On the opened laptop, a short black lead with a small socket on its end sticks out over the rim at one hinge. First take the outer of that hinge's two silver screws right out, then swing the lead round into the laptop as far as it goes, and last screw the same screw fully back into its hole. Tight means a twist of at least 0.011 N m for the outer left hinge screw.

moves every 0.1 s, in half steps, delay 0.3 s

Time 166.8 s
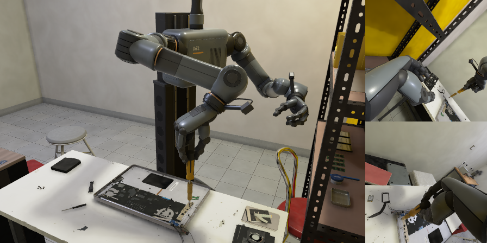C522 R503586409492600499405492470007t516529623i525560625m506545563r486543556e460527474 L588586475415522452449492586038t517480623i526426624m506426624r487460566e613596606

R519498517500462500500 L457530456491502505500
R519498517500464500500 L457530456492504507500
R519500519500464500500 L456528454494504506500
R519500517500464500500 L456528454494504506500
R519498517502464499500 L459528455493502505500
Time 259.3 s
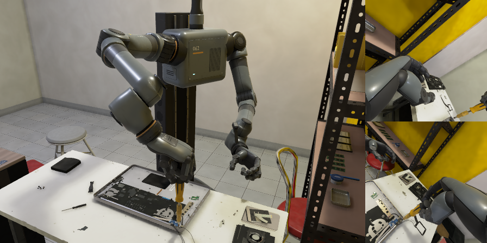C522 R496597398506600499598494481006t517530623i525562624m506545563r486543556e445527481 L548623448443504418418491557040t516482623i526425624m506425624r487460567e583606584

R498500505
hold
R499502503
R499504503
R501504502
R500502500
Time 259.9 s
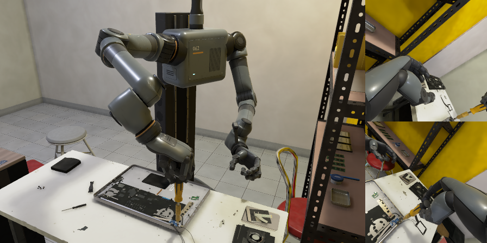C522 R496597399506600499598494480006t517530623i525562624m506545563r486543556e444527481 L548623448443504418418491557040t516482623i526425624m506425624r487460567e583606584

R500502500
hold
hold
hold
hold
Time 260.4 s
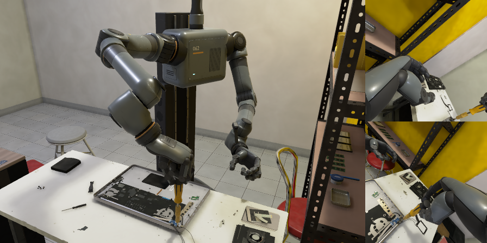C522 R496598399506600499598494481006t517530623i525562624m506545563r486543556e444527481 L548623448443504418418491557040t516482623i526425624m506425624r487460567e583606584

R501500502
R501502502
R500504500
R500504500
R500504500
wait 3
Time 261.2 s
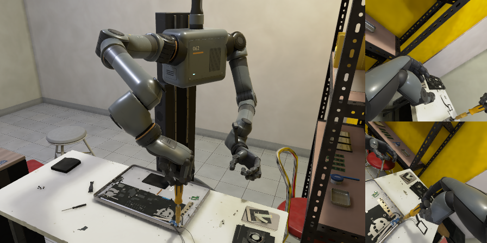C522 R496599399506600499598494481006t517530623i525562624m506545563r486543556e444527481 L548623448443504418418491557040t516482623i526425624m506425624r487460567e583606584

R500502500500514500500
R497504499500530500500
R496504499501544502500
R496504499501552502500
R497504499498552501500
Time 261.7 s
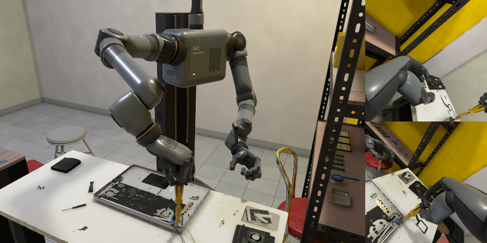C522 R496599398506600499596494473006t517531623i525562624m506545563r486543556e444527481 L548623448443504418418491557040t516482623i526425624m506425624r487460567e583606584

R497504499498550501500
R498504501500548500500
R498504501500550500500
R499504503500552500500
R501504504499552498500
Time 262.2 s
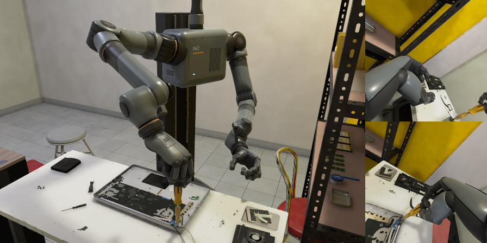C522 R494599398504600497574495433006t517530623i525562624m506545563r486543556e436521488 L548623448443504418418491557040t516482623i526425624m506425624r487460567e583606584

R501504502497554499500
R499504503498564501500
R499504503500574500500
R499504504500584500500e526502478
R499504504499594503500
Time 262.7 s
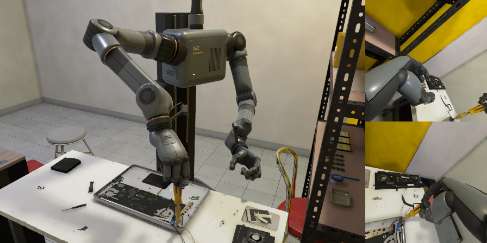C522 R494599398502600495533495406006t517530623i525562624m506545563r486543556e433521490 L548623448443504418418491557040t516482623i526425624m506425624r487460567e583606584

R501504504499600503500
R501504504499602503500
R501504504499602504500
R501504504501602504500e590520455
R503504503501600502500
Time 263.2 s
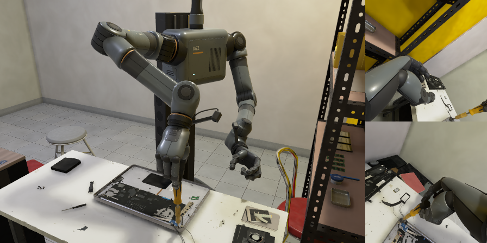C522 R494599400499600495451495413006t517530623i525562624m506545563r486543556e441522484 L548623448443504418418491557040t516482623i526425624m506425624r487460567e583606584

R506502504499600503500
R504504505501590502500e589528477
R503504503501572502500
R503502501501544502500
R501500502501518502500
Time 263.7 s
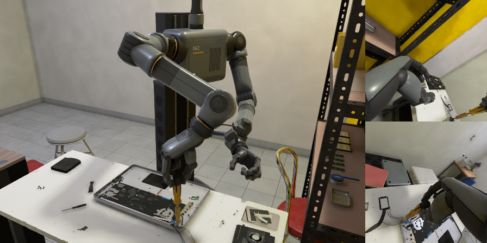C522 R495599401495600499401495488006t517530623i525562624m506545563r486543556e464529473 L548623448443504418418491556040t516482623i526425624m506425624r487460567e583606584

hold
hold
hold
hold
hold
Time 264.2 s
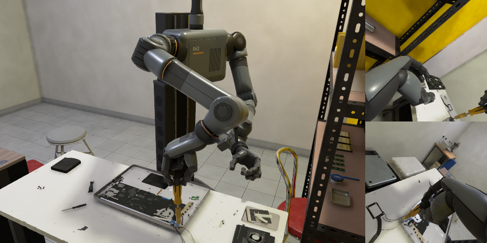C522 R495600402494600501401494515006t517530623i525562624m506545563r486543556e475532471 L548623448443504418418491557040t516482623i526425624m506425624r487460567e583606584

R499498498
hold
hold
R500494500
R500488500500496500500
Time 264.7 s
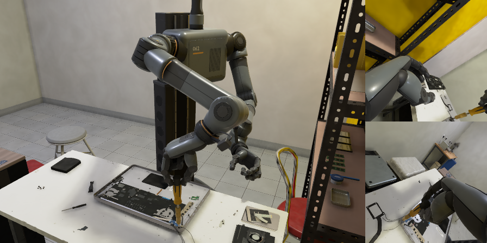C522 R495600402494600501401494515006t517530623i525562624m506545563r486543556e475533471 L548623448443504418418491557040t516482623i526425624m506425624r487460567e583606584

R498488501500474500500
R496494499500448500500
R495496498499422498500
R495496498501404497500e408462528
R497496497502398499500
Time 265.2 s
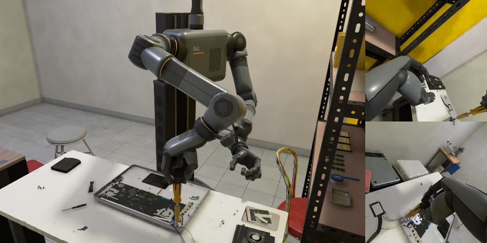C522 R495598401494600500400494501007t517530623i525562624m506545563r486543556e472531472 L548623448443504418418491557040t516482623i526425624m506425624r487460567e583606584

R499498496499396498500
R499500496499396498500
R501500496501394497500
R501500496501394497500
R501498496501398497500
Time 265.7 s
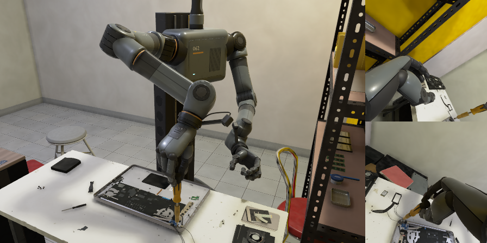C522 R493597400496600495438494422007t517530623i525562624m506545563r486543556e449524479 L548623448443504418418491557040t516482623i526425624m506425624r487460567e583606584

R501498496499412498500
R501498496499424496500
R501498496501432497500
R501496496499440498500
R501496496499446498500
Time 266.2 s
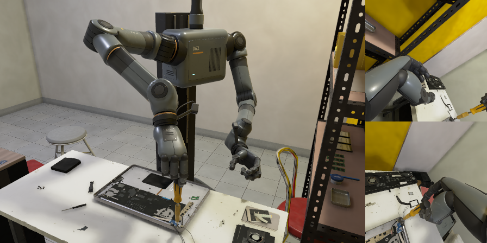C522 R494597398501600495524495403007t517530623i525562624m506545563r486543556e433521490 L548623448443504418418491557040t516482623i526425624m506425624r487460567e583606584

R501498497500448500500e520494484
R502500499501446502500
R503500501500444500500
R503500503502440499500
R505498502502440499500
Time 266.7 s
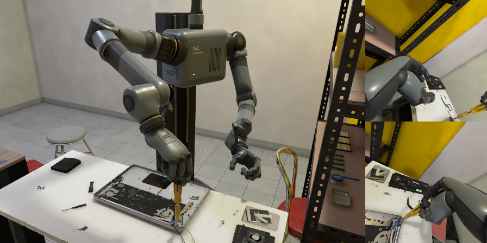C522 R494597397504600496571494430007t517530623i525562624m506545563r486543556e435520489 L548623448443504418418491557040t516482623i526425624m506425624r487460567e583606584

R506498504500446500500
R506500504500458500500
R501500504500478500500
hold
hold
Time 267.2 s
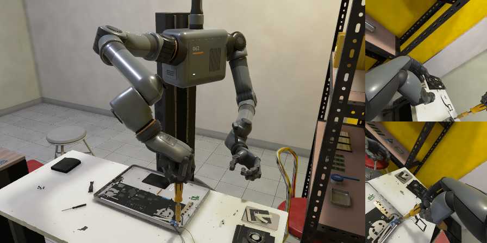C522 R496597398505600499597494475007t517530623i525562624m506545563r486543556e442525482 L548623448443504418418491557040t516482623i526425624m506425624r487460567e583606584

R500498500
hold
hold
R500500500
R500502500
